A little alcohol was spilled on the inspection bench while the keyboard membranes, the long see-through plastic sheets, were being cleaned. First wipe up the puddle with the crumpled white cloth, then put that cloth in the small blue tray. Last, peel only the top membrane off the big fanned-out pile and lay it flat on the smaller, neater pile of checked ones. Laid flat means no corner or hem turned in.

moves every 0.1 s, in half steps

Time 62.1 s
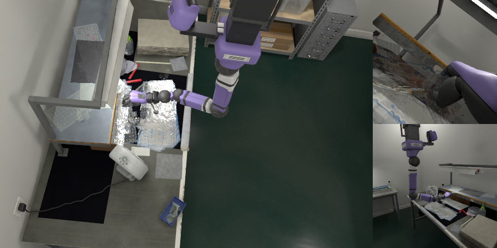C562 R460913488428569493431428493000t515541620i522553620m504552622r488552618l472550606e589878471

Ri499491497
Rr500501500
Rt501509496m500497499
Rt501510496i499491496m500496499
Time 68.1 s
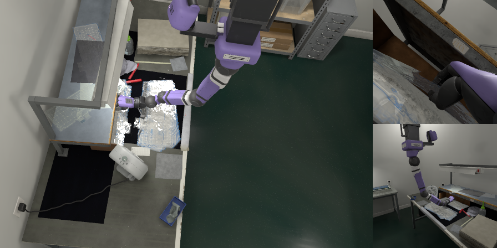C562 R440932491422561492439421490014t515533621i522561622m504563623r488571620l470564608e560877485

Rt500484502i499518502m500515500l502516500
Rl501509499
Rl501503500
Rm500501500
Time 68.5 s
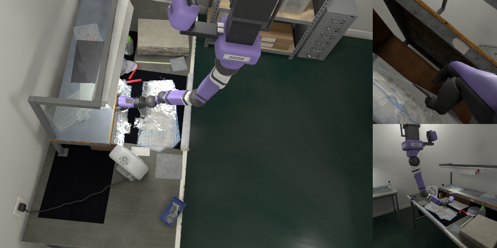C562 R440932491422561492439421490038t515521622i521574623m504574623r488574619l472576607e560877485

hold
hold
R508500499500502500500
R525498496
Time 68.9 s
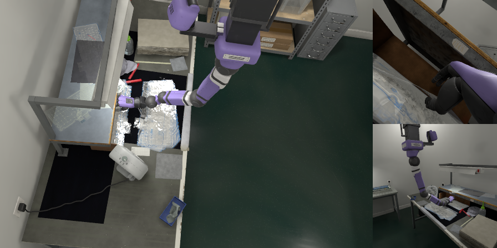C562 R441932490422562492439421491039t515520622i521575623m504574623r488574619l473576607e561877484

R544498495500504497500
R552498497498506496500
R555498494497508498500
R555498494498508499500
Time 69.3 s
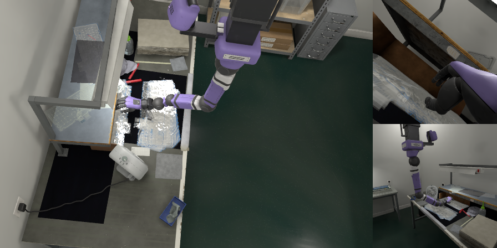C562 R453931489423563495437422495039t515520622i521575623m504574623r488574619l473576607e574879478

R555496494500506497500
R552492494499506494500
R550482493498508489500
R552468491498510483500
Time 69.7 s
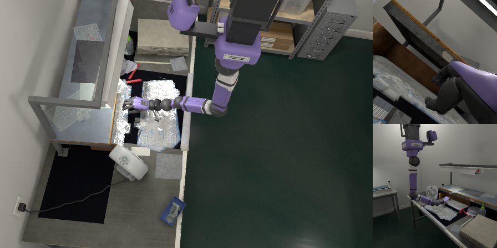C562 R464929488427568498432427499039t515520622i521575623m504574623r488574619l473576607e588878472

R552454494500512477500
R551446496500514473500
R542448497499512474500
R532458497500510480500
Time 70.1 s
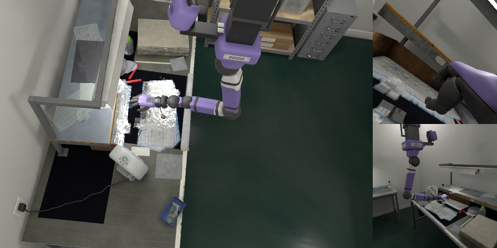C562 R475918487441581504420441506039t515520622i521575623m504574623r488574619l473576607e605875467

R518472499500506487500
hold
R502498501
R500500500
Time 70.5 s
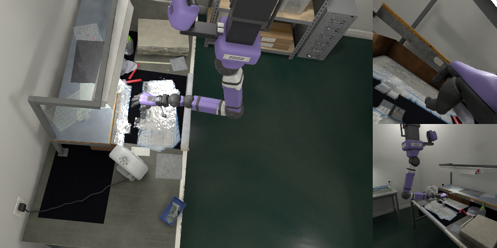C562 R477916487444583505417444507039t515520622i521575623m504574623r488574619l473576607e608874467

hold
hold
hold
hold
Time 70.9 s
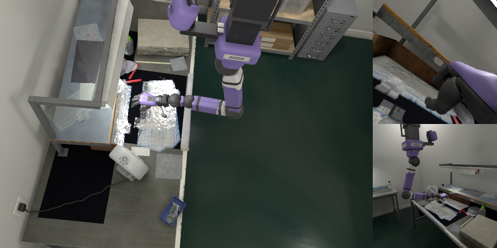C562 R477916487444583505417444507039t515520622i521575623m504574623r488574619l473576607e608874468

hold
hold
hold
hold
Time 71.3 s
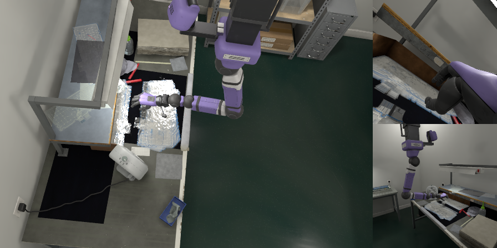C562 R477916487444583505417444507039t515520622i521575623m504574623r488574619l473576607e608874468

hold
hold
hold
hold
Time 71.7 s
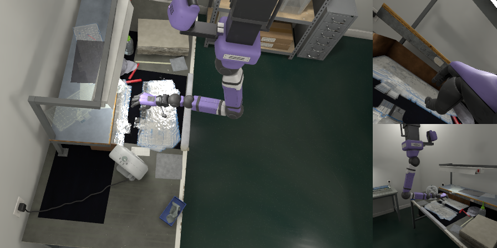C562 R477916487444583505417444507039t515520622i521575623m504574623r488574619l473576607e608874468

done
